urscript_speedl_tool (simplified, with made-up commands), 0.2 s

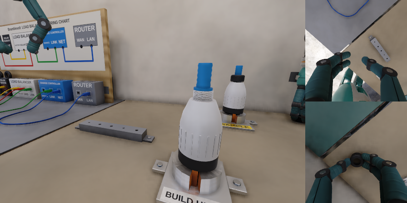R 468 146 398, 1 100 0, -80 1 -59, 24, tips 0 -20 144, 12 20 146, -12 20 146. L -264 -43 281, 1 100 -1, 89 -1 45, 26, tips 0 22 145, 12 -21 147, -12 -21 147. Base. Head 6 14. Camera 1017, 0 25 97, 100 0 0

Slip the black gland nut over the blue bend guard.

right: speedl(in_tool([0.000, 0.000, -0.005, 0.00, 0.00, 0.00]), a=5)
right: rq_move(238)
right: set_thumb([0.000, 0.001, 0.007])
right: set_index([0.000, -0.005, 0.001])
right: set_middle([0.000, -0.005, 0.001])
left: speedl(in_tool([0.000, 0.000, 0.000, 0.00, 0.00, 0.00]), a=5)
left: rq_move(202)
left: set_thumb([0.000, 0.000, 0.000])
left: set_index([0.000, 0.000, 0.000])
left: set_middle([0.000, 0.000, 0.000])
set_base([0.000, 0.000, 0.00])
set_head([0.00, 0.00])
